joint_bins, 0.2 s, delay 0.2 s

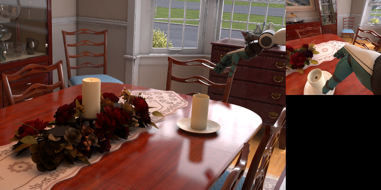R joints -74 -57 -94 113 -66 26 56, 740 -453 1030, 36 44 -82, 78 -63 0, 96, tips 15 -12 123, 21 104 125, 3 106 125, -13 107 121. Camera 223 1232 1406, 46 -84 -28, -87 -49 5

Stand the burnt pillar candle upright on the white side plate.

done
